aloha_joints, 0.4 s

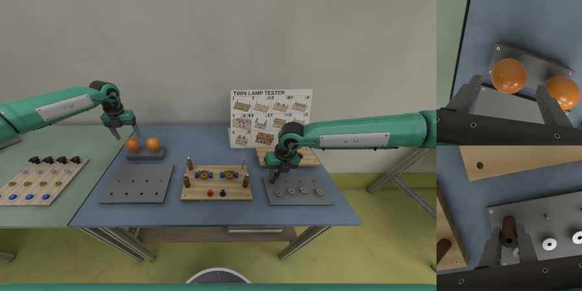R joints 111 48 -123 119 -86 68 -115, 497 -231 58, 0 0 -100, 1 -100 0, 21. L joints 102 53 -105 79 -82 86 -145, 668 419 130, -1 0 -100, 17 -99 0, 79. Torso joints 556. Base. Head 0 42. Camera 139 0 553, 74 0 -67, 0 -100 0
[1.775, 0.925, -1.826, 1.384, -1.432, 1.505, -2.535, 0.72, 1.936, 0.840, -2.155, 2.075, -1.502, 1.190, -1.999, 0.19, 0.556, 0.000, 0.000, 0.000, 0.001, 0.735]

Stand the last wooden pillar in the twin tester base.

[1.774, 0.925, -1.826, 1.383, -1.432, 1.504, -2.536, 0.72, 1.992, 0.780, -2.069, 2.026, -1.383, 1.274, -2.007, 0.10, 0.556, 0.000, 0.000, 0.000, -0.002, 0.734]
